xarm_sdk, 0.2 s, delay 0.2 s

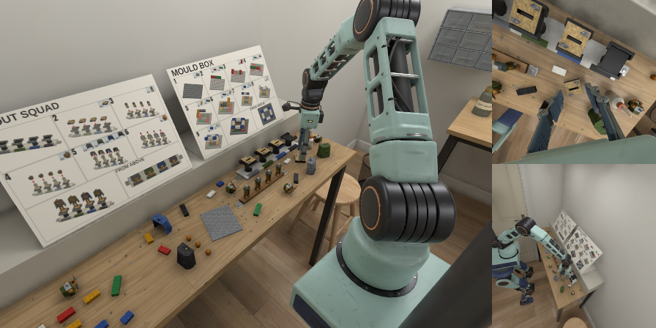R 474 -322 48, 1 1 -100, 71 -70 0, 54. Base. Camera -35 394 635, 60 -51 -61, -64 -77 1
arm.set_servo_cartesian([474.1, -322.3, 47.6, -179.8, -0.7, 45.5])
arm.set_gripper_position(330)
base.move(0.0, 0.0, 0.0)

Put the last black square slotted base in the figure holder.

arm.set_servo_cartesian([474.5, -321.2, 28.3, -179.8, -0.7, 45.5])
